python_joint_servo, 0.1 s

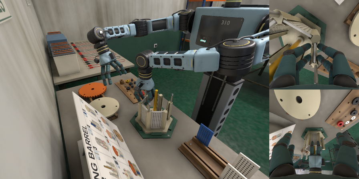R joints 79 33 -75 54 -79 96 -8, 566 -206 207, -20 37 -91, -87 -49 0, 112, tips 19 -66 131, 19 66 131, -19 66 131, -19 -66 131. L joints 81 0 -98 67 -94 79 8, 476 -59 115, -2 0 -100, 50 -87 -1, 14, tips 19 15 130, 19 -15 131, -19 -15 131, -19 15 131. Torso joints 735. Base. Camera 801 396 538, -42 -73 -54, -86 51 -1
right.servo_j([1.380, 0.576, -1.301, 0.947, -1.370, 1.671, -0.141])
right.gripper.move(0.112)
right.move_thumb(0.019, -0.066, 0.131)
right.move_index(0.019, 0.066, 0.131)
right.move_middle(-0.019, 0.066, 0.131)
right.move_ring(-0.019, -0.066, 0.131)
left.servo_j([1.417, 0.000, -1.714, 1.174, -1.648, 1.384, 0.146])
left.gripper.move(0.014)
left.move_thumb(0.019, 0.015, 0.130)
left.move_index(0.019, -0.015, 0.131)
left.move_middle(-0.019, -0.015, 0.131)
left.move_ring(-0.019, 0.015, 0.131)
torso.move(0.735)
base.move(0.000, 0.000, 0.000)

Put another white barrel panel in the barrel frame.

right.servo_j([1.380, 0.576, -1.301, 0.948, -1.370, 1.671, -0.141])
right.move_middle(-0.019, 0.066, 0.132)
right.move_ring(-0.019, -0.065, 0.131)
left.servo_j([1.453, 0.015, -1.691, 1.209, -1.628, 1.419, 0.159])
left.move_thumb(0.019, 0.016, 0.132)
left.move_middle(-0.019, -0.016, 0.131)
